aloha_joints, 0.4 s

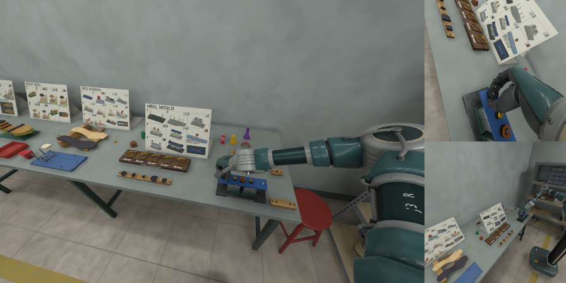R joints 98 45 -124 111 -135 38 -114, 533 -90 106, 0 -1 -100, 90 44 0, 25, tips 14 24 125, 24 65 126, 6 64 126, -10 40 66, -21 39 60. Torso joints 735. Base. Camera 138 -10 665, 75 -5 -66, -7 -100 0
[1.703, 0.784, -2.167, 1.943, -2.352, 0.670, -1.992, 0.27, 0.014, 0.024, 0.125, 0.024, 0.065, 0.126, 0.006, 0.064, 0.126, -0.010, 0.040, 0.066, -0.021, 0.039, 0.060, 0.735, 0.000, 0.000, 0.000]

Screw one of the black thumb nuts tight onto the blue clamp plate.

[1.558, 0.611, -1.994, 1.939, -2.403, 1.360, -1.206, 0.08, 0.018, 0.045, 0.120, 0.023, 0.056, 0.123, 0.006, 0.057, 0.122, -0.010, 0.040, 0.063, -0.020, 0.039, 0.057, 0.739, 0.000, 0.000, 0.000]
